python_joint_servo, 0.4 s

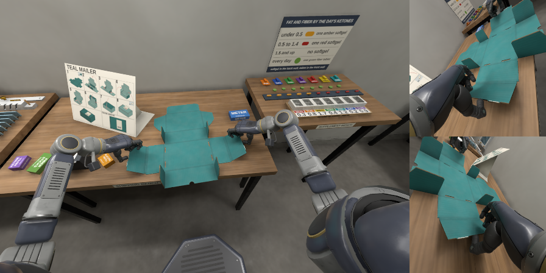R joints 60 44 -62 78 78 -72 -59, 530 -239 48, 11 16 -98, 53 82 20, 29, tips 14 16 107, 16 77 107, 6 43 75, -10 40 66, -21 39 60. L joints 60 44 -63 78 79 -72 -59, 530 240 49, 11 -16 -98, -53 82 -20, 30, tips 15 -15 107, 16 -77 107, 6 -43 75, -10 -40 66, -22 -39 59. Torso joints 566. Base. Head -9 50. Camera 108 -12 623, 63 -10 -77, -16 -99 0
right.servo_j([1.048, 0.762, -1.080, 1.365, 1.369, -1.261, -1.031])
right.gripper.move(0.029)
right.move_thumb(0.014, 0.016, 0.107)
right.move_index(0.016, 0.077, 0.107)
right.move_middle(0.006, 0.043, 0.075)
right.move_ring(-0.010, 0.040, 0.066)
right.move_little(-0.021, 0.039, 0.060)
left.servo_j([1.055, 0.769, -1.093, 1.367, 1.379, -1.256, -1.032])
left.gripper.move(0.030)
left.move_thumb(0.015, -0.015, 0.107)
left.move_index(0.016, -0.077, 0.107)
left.move_middle(0.006, -0.043, 0.075)
left.move_ring(-0.010, -0.040, 0.066)
left.move_little(-0.022, -0.039, 0.059)
torso.move(0.566)
base.move(0.000, 0.000, 0.000)
head.move(-0.161, 0.876)

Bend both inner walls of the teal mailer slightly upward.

right.servo_j([0.990, 0.771, -1.092, 1.452, 1.373, -1.238, -0.924])
right.gripper.move(0.027)
right.move_thumb(0.018, 0.018, 0.106)
left.servo_j([1.000, 0.779, -1.107, 1.454, 1.389, -1.230, -0.929])
left.gripper.move(0.027)
left.move_thumb(0.019, -0.018, 0.105)
left.move_index(0.015, -0.077, 0.107)
left.move_middle(0.006, -0.043, 0.074)
left.move_ring(-0.010, -0.041, 0.066)
left.move_little(-0.021, -0.039, 0.059)
